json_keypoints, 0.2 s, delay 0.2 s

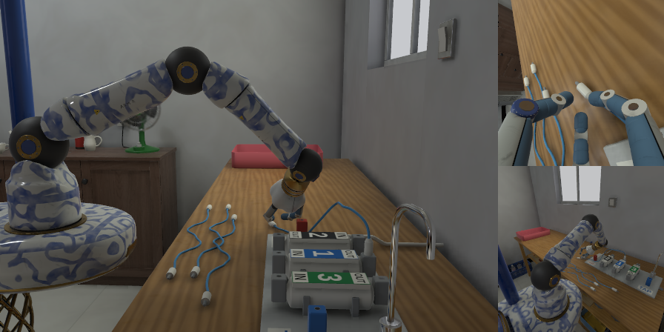R 547 283 51, -25 72 -65, 21 -61 -76, 23, tips 0 -19 147, 17 10 147, -17 10 147. Base. Camera 548 -875 384, -7 98 -17, 100 7 -1
{"arm": {"points": [576.4, 196.6, 128.9, 542.2, 296.4, 67.8, 551.3, 270.0, 34.8], "thumb": [0.0, -19.5, 146.8], "index": [16.9, 9.9, 146.6], "middle": [-17.1, 10.0, 146.6]}, "base": [0.0, 0.0, 0.000]}

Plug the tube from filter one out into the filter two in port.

{"arm": {"points": [569.5, 226.9, 101.8, 531.3, 325.3, 40.7, 541.4, 299.2, 7.7], "thumb": [0.0, -18.7, 146.7], "index": [17.4, 10.0, 147.1], "middle": [-17.6, 10.3, 147.0]}, "base": [0.1, -0.1, 0.000]}
